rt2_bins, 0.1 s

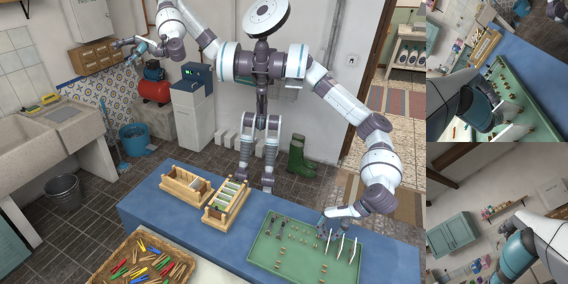R 473 -581 668, 68 -67 -30, -55 -73 39, 119, tips 21 -14 152, 30 130 154, 6 130 155. L 761 420 76, 37 -6 -93, 18 98 1, 6, tips 22 -47 152, 30 -71 153, 6 -75 154. Base. Camera 1494 212 1024, -76 -28 -58, -31 95 -5

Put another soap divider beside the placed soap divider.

0 128 128 128 128 128 128 0 128 128 128 128 128 128 128 128 128 128 128 128 128 128 128 232 127 126 128 128 130 128 128 130 128 128 128 128
